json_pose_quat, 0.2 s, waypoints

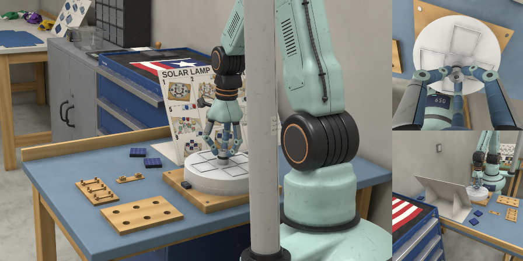R 342 -79 111, 0 0 -100, -38 -92 0, 23, tips 0 -20 146, 15 8 145, -18 12 147. Base. Camera -664 842 655, 73 -60 -34, -62 -78 4
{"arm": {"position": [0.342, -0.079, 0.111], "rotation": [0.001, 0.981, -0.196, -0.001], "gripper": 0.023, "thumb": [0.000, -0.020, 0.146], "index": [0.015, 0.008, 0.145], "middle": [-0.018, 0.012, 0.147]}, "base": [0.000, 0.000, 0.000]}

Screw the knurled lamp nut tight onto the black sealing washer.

{"arm": {"position": [0.339, -0.079, 0.111], "rotation": [0.001, 0.979, -0.205, -0.005], "gripper": 0.008, "thumb": [0.000, -0.005, 0.139], "index": [0.001, 0.009, 0.140], "middle": [-0.003, -0.010, 0.135]}}
